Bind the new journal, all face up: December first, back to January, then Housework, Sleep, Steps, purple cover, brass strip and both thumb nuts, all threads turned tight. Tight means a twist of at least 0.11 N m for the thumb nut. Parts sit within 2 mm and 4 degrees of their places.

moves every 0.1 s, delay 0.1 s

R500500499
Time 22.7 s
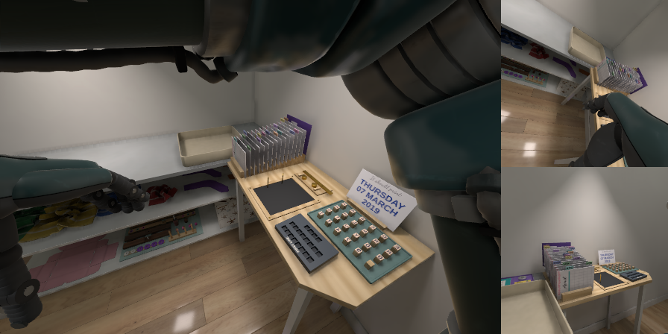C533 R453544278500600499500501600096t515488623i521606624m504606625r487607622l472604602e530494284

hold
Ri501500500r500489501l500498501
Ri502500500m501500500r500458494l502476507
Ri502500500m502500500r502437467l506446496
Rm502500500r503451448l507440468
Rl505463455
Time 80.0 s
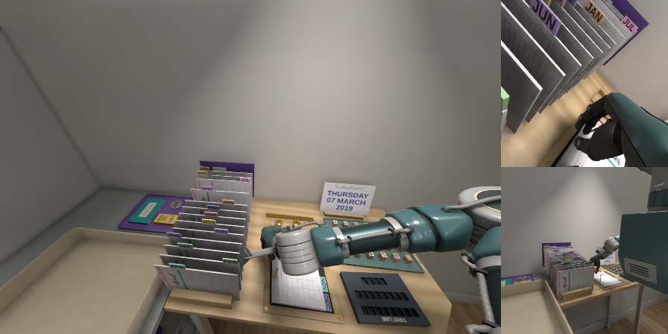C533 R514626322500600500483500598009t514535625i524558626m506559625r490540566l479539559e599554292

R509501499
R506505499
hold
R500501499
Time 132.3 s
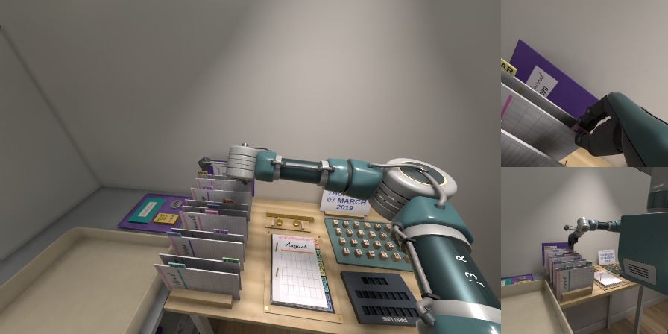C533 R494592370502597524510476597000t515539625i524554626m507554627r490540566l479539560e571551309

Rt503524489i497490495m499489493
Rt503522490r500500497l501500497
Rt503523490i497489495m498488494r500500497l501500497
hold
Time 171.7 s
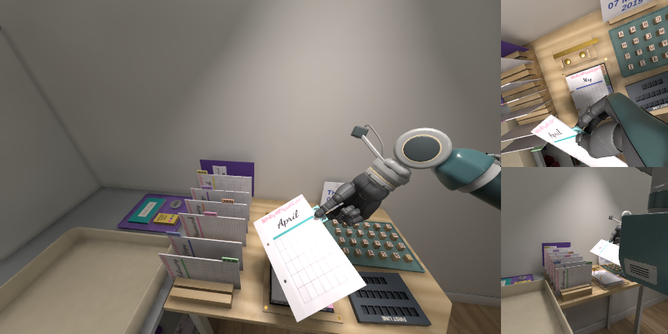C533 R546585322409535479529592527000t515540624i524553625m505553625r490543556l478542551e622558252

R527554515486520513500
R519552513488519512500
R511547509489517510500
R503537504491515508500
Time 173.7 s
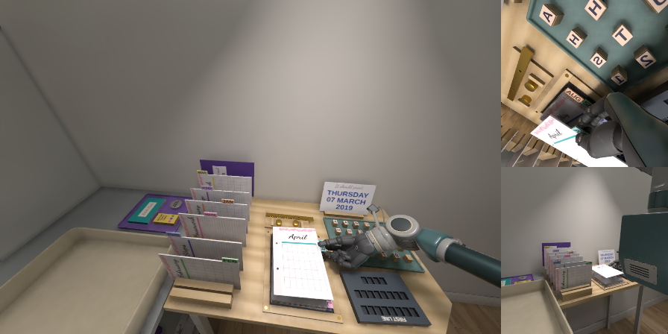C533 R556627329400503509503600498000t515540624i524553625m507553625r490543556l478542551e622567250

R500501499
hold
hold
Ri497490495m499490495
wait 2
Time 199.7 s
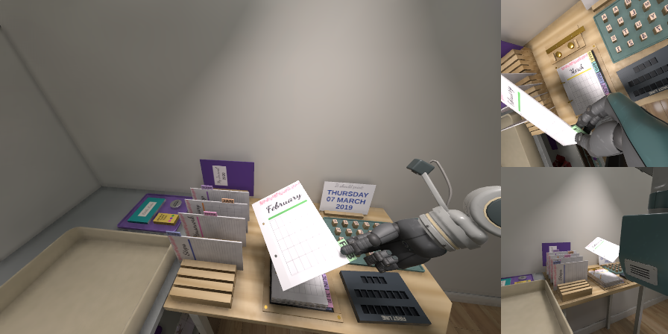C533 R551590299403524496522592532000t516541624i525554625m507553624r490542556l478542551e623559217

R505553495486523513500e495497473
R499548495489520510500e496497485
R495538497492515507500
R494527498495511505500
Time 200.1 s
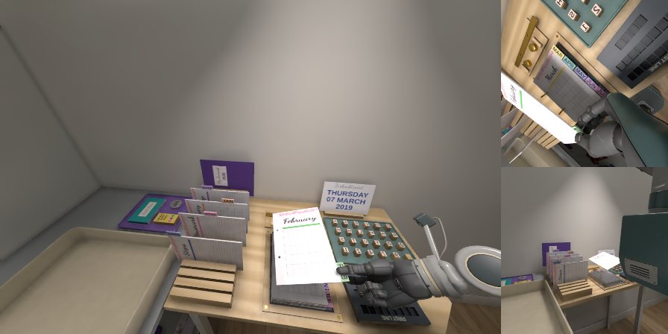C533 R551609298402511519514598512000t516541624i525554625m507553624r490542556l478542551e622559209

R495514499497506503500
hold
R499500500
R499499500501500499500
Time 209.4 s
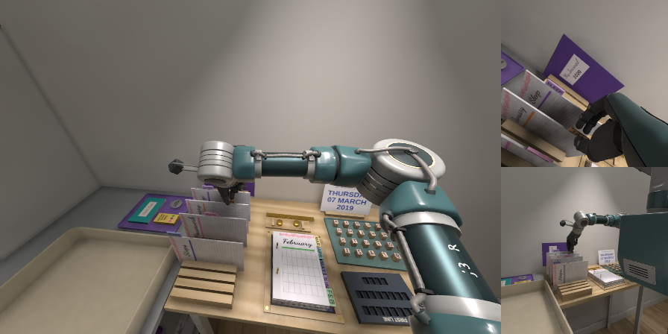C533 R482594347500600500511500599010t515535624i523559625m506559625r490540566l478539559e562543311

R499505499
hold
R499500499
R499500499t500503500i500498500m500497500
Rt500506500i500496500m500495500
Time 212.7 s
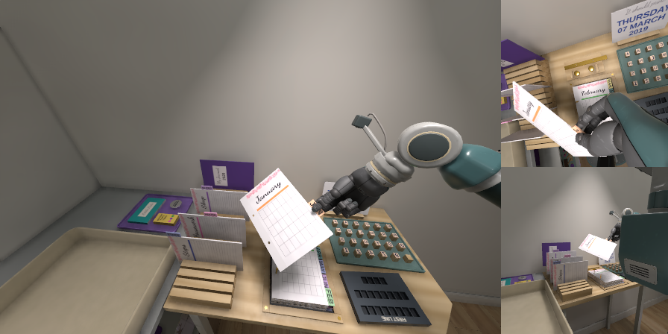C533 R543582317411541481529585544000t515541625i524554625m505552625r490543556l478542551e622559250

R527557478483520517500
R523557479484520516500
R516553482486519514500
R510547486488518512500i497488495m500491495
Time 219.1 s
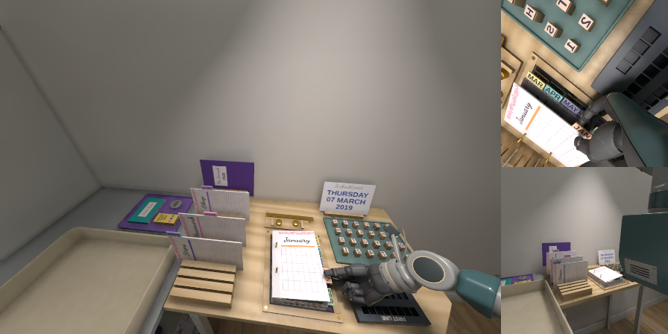C533 R554628308405525518527596508015t515533624i523563626m507561626r490542559l478541553e624558228

R499500499500499498500r500500504l500500503
R499500500500496495500i501500500r500500502l500500502
R501500500499495495500r500500502
R506499500499497496500
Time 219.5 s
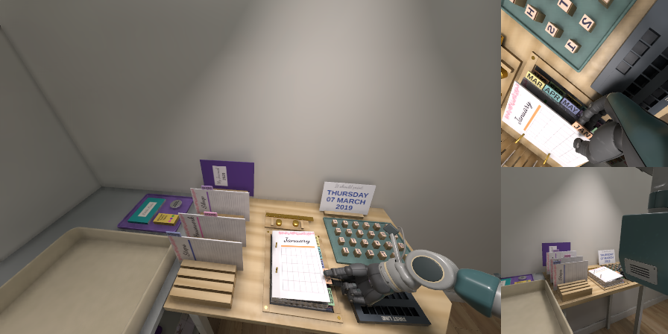C533 R554629308406530514531595508016t515532625i524563625m506562625r490541565l478540558e624559229

R511498498500499498500r500500501l500500501
R515497497e500499490
R514492497e500499489
R509484498i500499500e500498489
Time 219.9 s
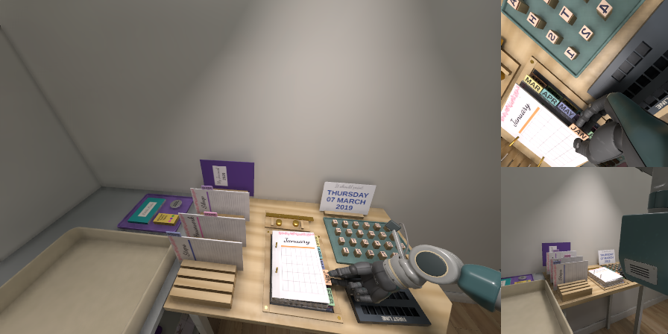C533 R559628307406532513533594508016t515532625i524563625m506562625r490541566l478540559e624558226

R499478501502496497500i500498500l501499501
R489477506505489492500
R475475513509484488500t500501500
R461471520511480485500t501507498i499497499m500497499l500500499
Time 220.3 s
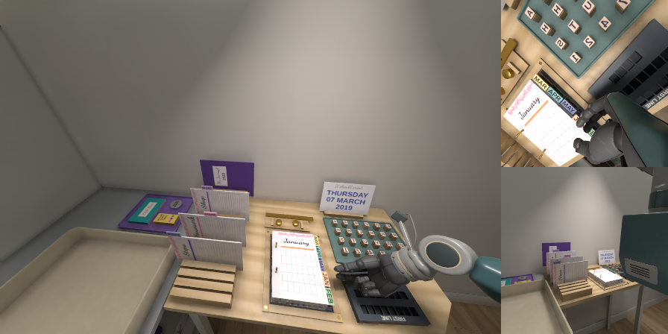C533 R558620309408538505538591517015t515532625i524562625m506562625r490541566l479539560e624559229

R450469523512479484500t500502500i500498500m500498500l500501500
R446467523512479483500t500505498i500498499m500498499l500500499
R445466520513480483500t501510496i499495498m500496498r500500497l500500498
R446464517513479483500t500501500i500499500m500499500r500499500l500499500e478495571
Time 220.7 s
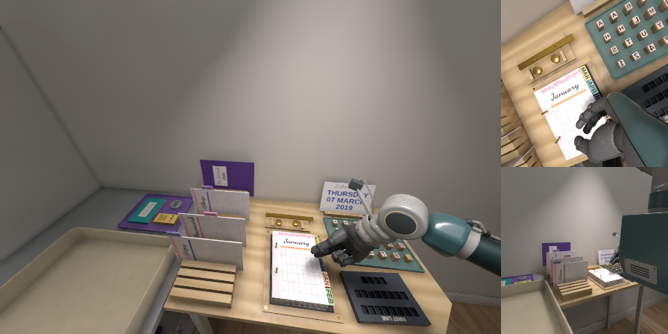C533 R539607317421560487549575545007t515537623i524559625m506559624r490541566l479539559e621563256

R446464515514479483500t500503500i500498500m500498500r500500499l500500499
R445463514515478481500t501508498i499496499m499496499r500500497l501501498
R444465514515477480500t500494502i500502501m500502501r500500501l500500501
R443469515515477480500l500500502
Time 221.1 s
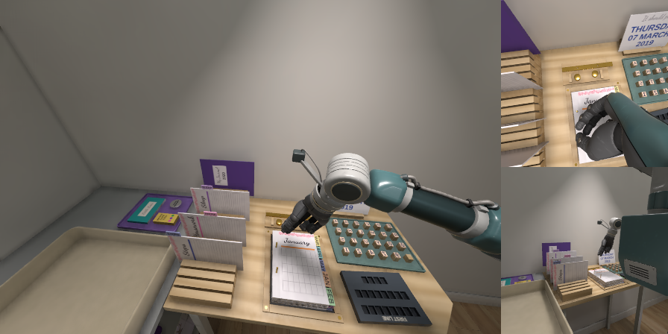C533 R517592324446582480547549574000t516544622i523555624m506555623r490540563l479540557e604555286

R441477516515478480500r500500502l500500502e438468552
R439484516516478479500r500500501
R440492514515479480500
R445501510513482483500
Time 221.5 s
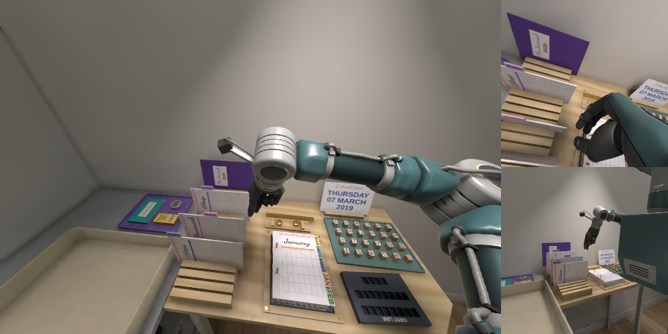C533 R495585331479597488529518594010t515534625i523559625m506559625r490540566l479539559e576543305

R455506507510486486500
R466509504508490490500
R478507501505493494500
R490504499
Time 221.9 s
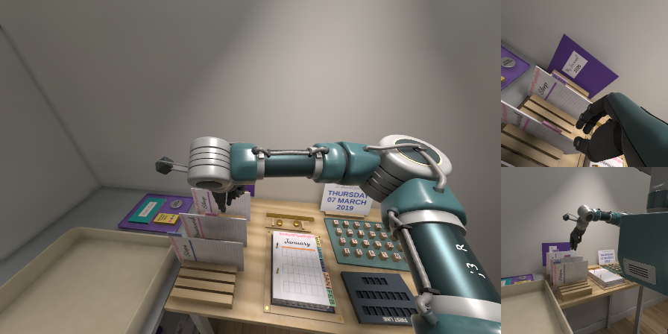C533 R479588335499600499512501599010t515534625i523559625m506559625r490540566l479539559e559540311

hold
hold
hold
R489504500e490500502
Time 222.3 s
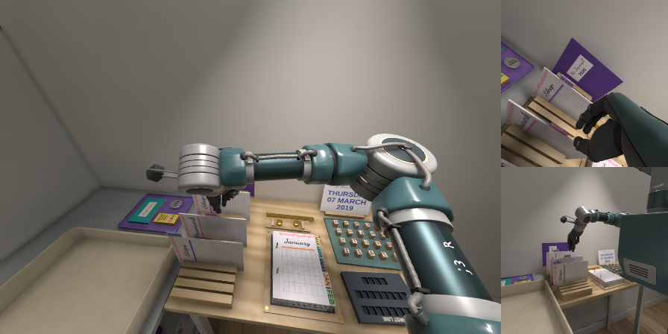C533 R477588335500600500510500599010t515534625i523559625m506559625r490540566l479539559e558540311

R480509500e481502504
R479515500e480504504
R485517500e486509504
R493516499501500500500e493509503
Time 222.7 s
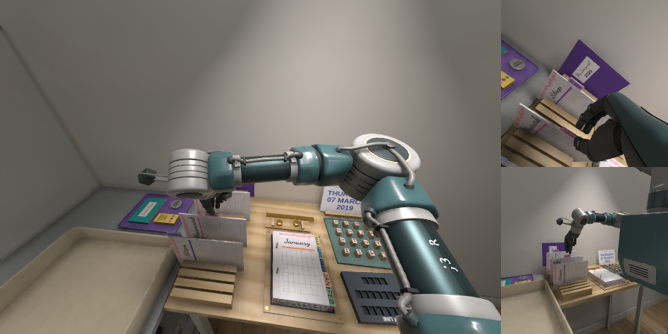C533 R471593335500600500511500599010t515534625i523559625m506559625r490540566l479539559e552542313

R498513499
R500508498
R500504499
R499501499
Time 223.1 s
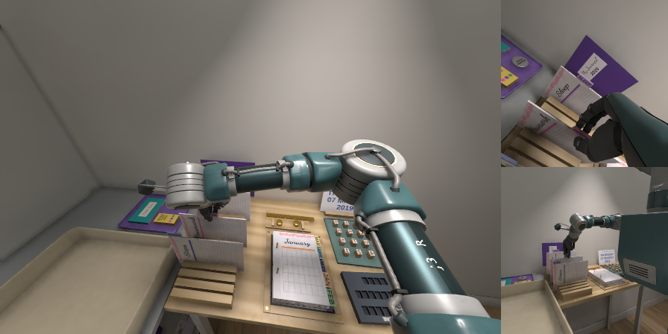C533 R470598335500600500511500599010t515534625i523559625m506559625r490540566l479539559e551544313

hold
Rt500504500i500497500m500498500
Rt500506500i500495500m500495500
Rt500506500i500495500
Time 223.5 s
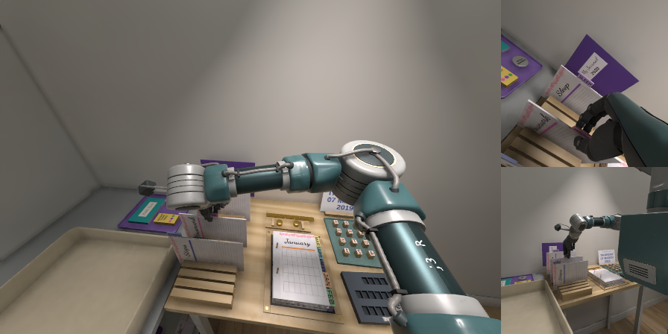C533 R470598335500600500511500599005t515537625i524557626m506557625r490540566l479539559e551544313

Rt500506500i500494500m500495500
Rt500501500i500496500m500495500
Rt500509497i499496498m500497498
Rt502519492i498493496m499494496r500500497l500500498
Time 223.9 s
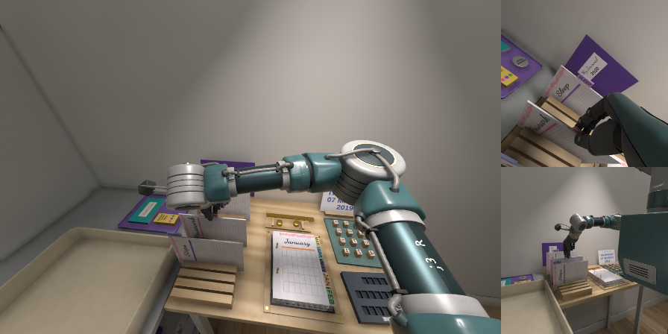C533 R470598335500600500511500599000t515539625i524553626m507553626r490540566l479539559e551544313

Rt503526488i497490495m499492494l501500497
Rt503523490m499491495r500500497
R499497499i498488495m499489495r500500497l501501498
R499485499i498488495r500500497l500500498
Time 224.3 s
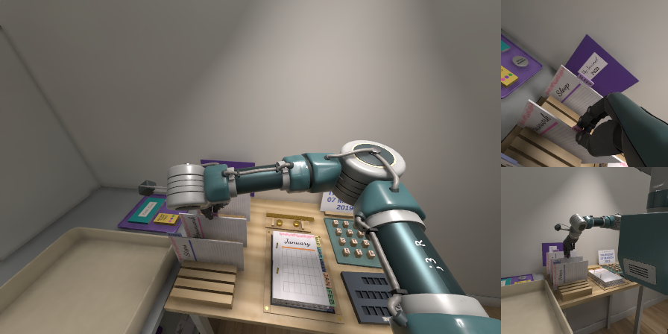C533 R470597335500600500511500599000t515542624i523554625m506554625r490540562l479540556e551544313

R500471499r500500497l500500498
R504456498
R510446497t502522490r500501497l500501498e510473491
R516441497e516470488
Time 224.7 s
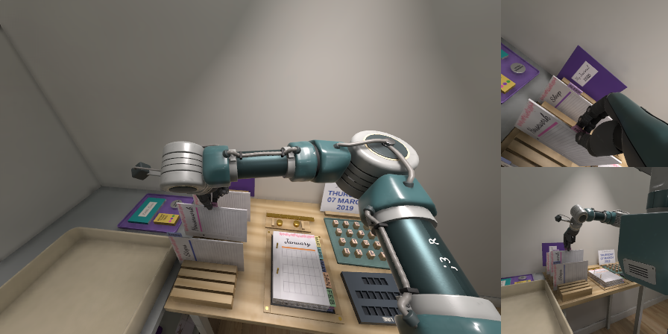C533 R472581335500600500511500599000t515542624i524554625m506554625r491540559l479540554e553536311

R521441496e520465483
R523443496499501501500r499501499l500501498e521463480
R524448497498503503500e522473482
R529473498493510511500e532498489
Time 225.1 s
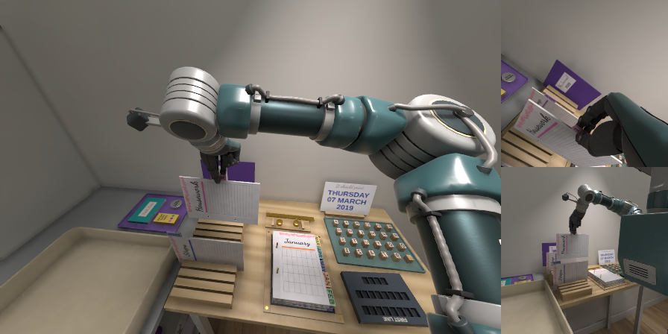C533 R482557334498600499512501599000t515542624i524554625m506554625r490541557l478541551e562522304

R537502499487516519500r500501499e546521493
R547524501485519522500e558536490
R552534499485520522500e563544483
R553539497485519521500e563546474
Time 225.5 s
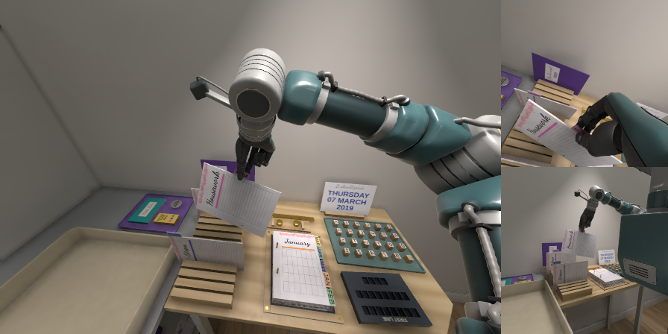C533 R499563333467593485533527590000t515542624i524554625m506554625r490542556l478541551e585535298

R552540496485518520500e560547466
R552540494484518520500e557548457
R553540492484519521500
R553539489483520521500
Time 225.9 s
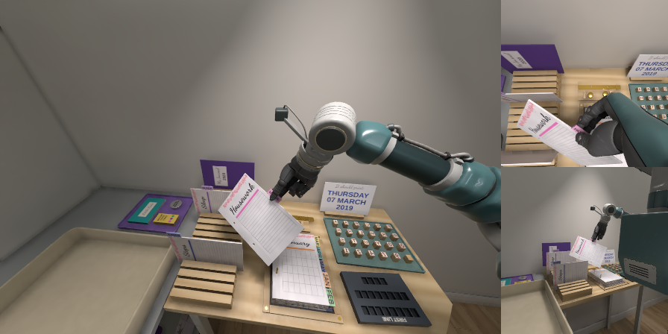C533 R523582331432570479543561566000t515542624i524554625m506554625r490542556l478541551e608554281

R553538486482520521500
R551537483482520521500
R549537481482521521500
R543537480481521521500
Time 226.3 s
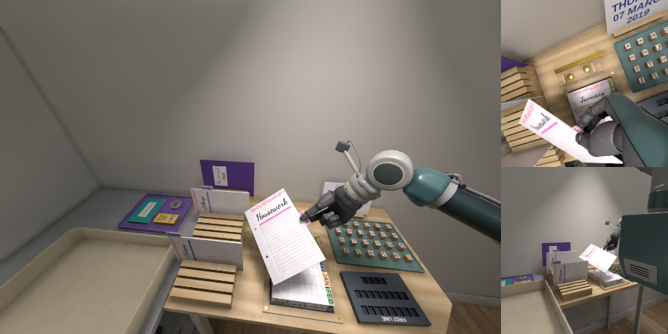C533 R541595325411544487536585538000t515541624i524554625m506554625r490542556l478541551e621562253

R537537480482520520500
R527534484484519518500
R516530488486516515500
R506525492488512512500
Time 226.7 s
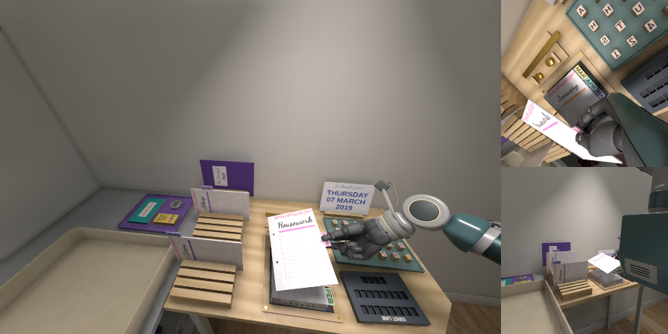C533 R552608320402517506517598508000t515541624i524554625m506554625r490542556l478541551e624562237

R500519495491509508500
R499509498495505504500
R499502499499502501500
hold
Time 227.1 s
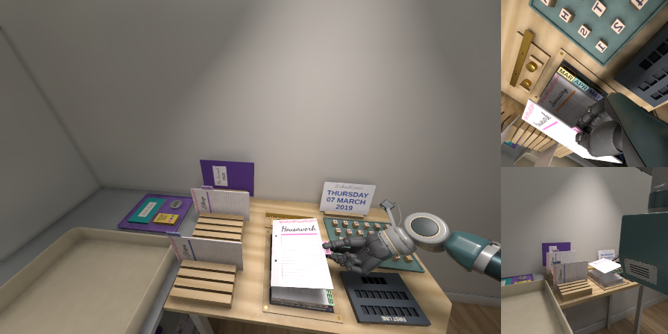C533 R553613319401510513510600498000t515541624i524554625m506554625r490542556l478541551e624562236

hold
R499507499500499501500
R500515499501498502500
R500519499501498502500
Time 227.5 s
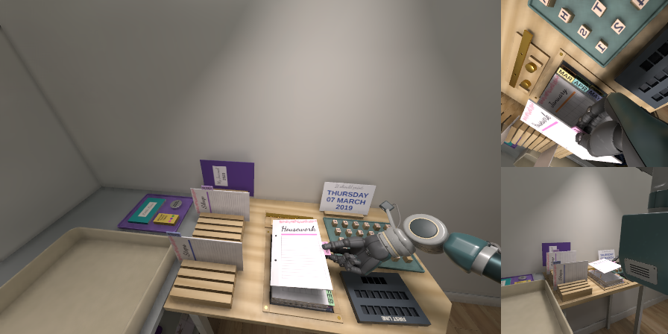C533 R553616319401508512508600499000t515541624i524554625m506554625r490542556l478541551e624562237

R500518499502499502500
R501516499
R501513499
R502509499
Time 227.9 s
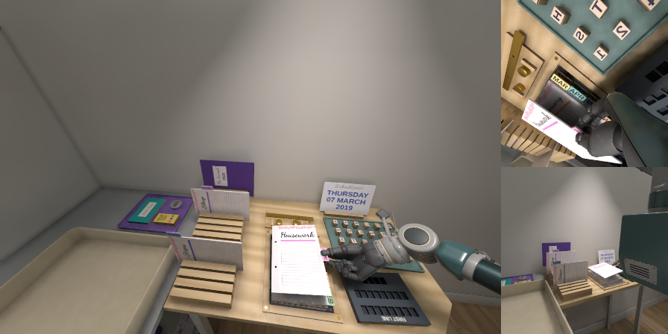C533 R554623319401506511506600501000t515541624i524554625m506554625r490542556l478541551e624564239

R502505498
R502502498
R502501499
R501501499
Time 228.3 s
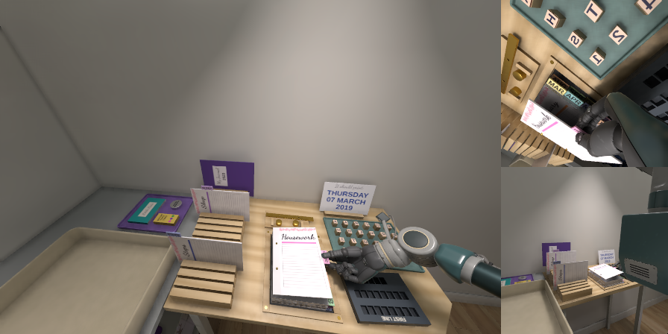C533 R555625319401506511506600501000t515541624i524554625m506554625r490542556l478541551e624564239

hold
hold
hold
R500501499499500499500
R499502500499500497500
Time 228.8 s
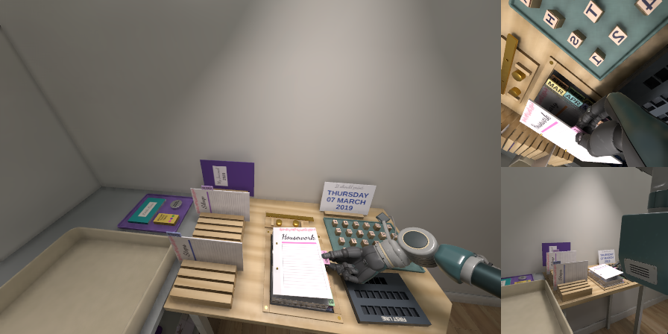C533 R555625319401507511507600500000t515541624i524554625m506554625r490542556l478541551e624564239

R499502499499502494500
R498502499499504492500
R498502498499504488500
R498501499498503487500
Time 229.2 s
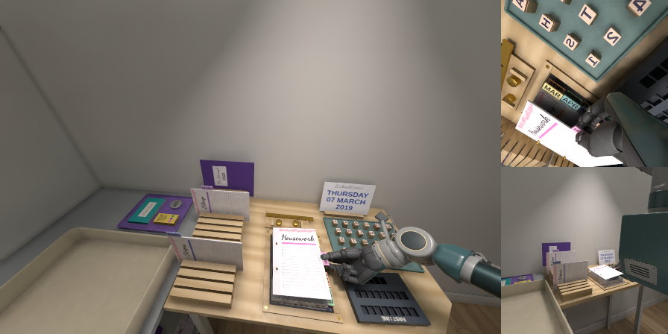C533 R555627319403519515519598498000t515541624i524554625m506554625r490542556l478541551e624564238

R498500499498502491500t503521491i497488495m499489494r500501499
hold
hold
hold
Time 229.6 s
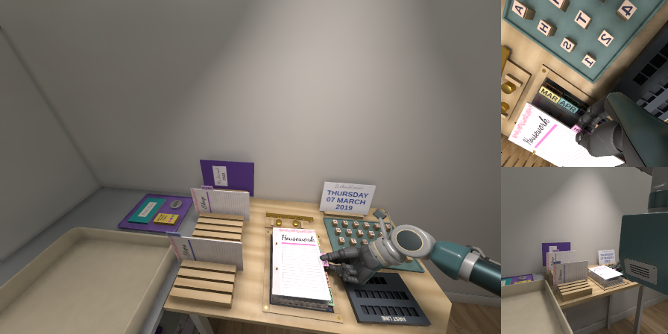C533 R555628319405527516526596496000t515542624i523554625m506554625r490543556l478541551e624564238

R498499500500499500500
R498499500500498499500
R499499500500497499500
R500499500500497500500
R500500500500497500500
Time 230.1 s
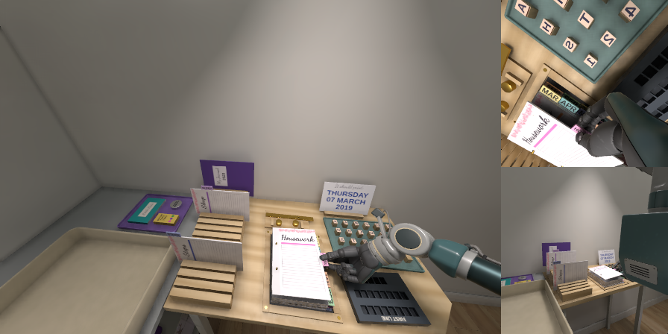C533 R555628319405527513527596497000t515542624i523554625m506554625r490543556l478541551e624564240

R499500499
R498499499500499500500
hold
hold
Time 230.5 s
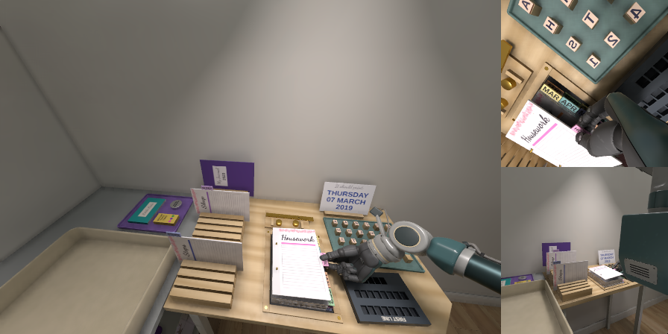C533 R555628319404527510527596497000t515542624i523554625m506554625r490543556l478541551e624564240

hold
R499500499500499500500
hold
R499500500500498500500
R500499500
R499499499500499499500
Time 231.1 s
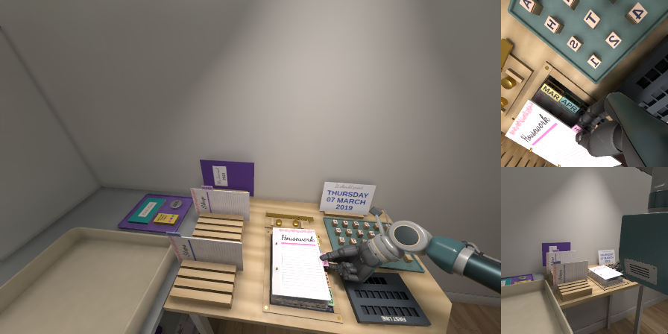C533 R555628319404526508526596498000t515542624i523554625m506554625r490543556l478541551e624565241

R499499499500499499500
hold
hold
hold
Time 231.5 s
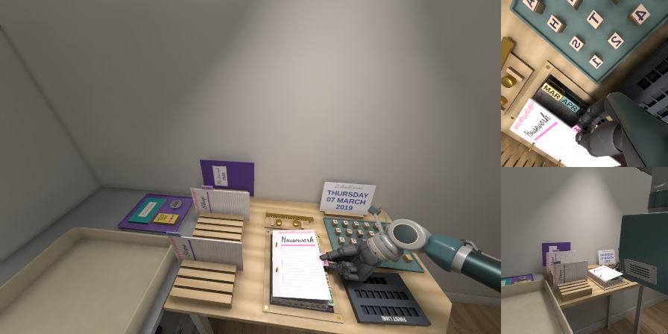C533 R555628319404527507527596498000t515542624i523554625m506554625r490543556l478541551e624565241

R499500499501500500500t501511497i499494498m499494497
Rt500501500i500499500m500499500
Rt500499500i500501500m500501500
Rt500499500i500502500m500502500
Rt500498499i500502499m500502499
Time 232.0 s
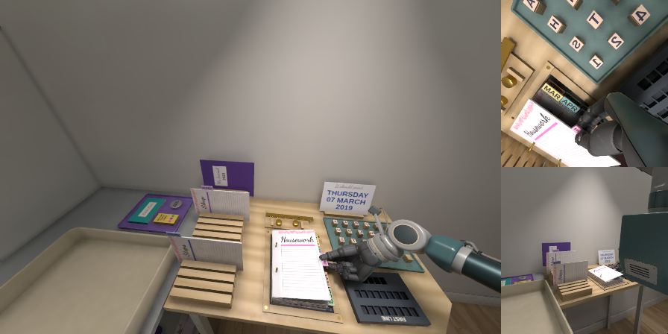C533 R555628319404527508527596499001t515539625i523556626m506555626r490543556l478541551e624565241

Rt500498499i500503499m500502499
Rt500494500i500505500m500505500r500499504l500500502
Rt500494500l500499503
Rr500498507l501498506
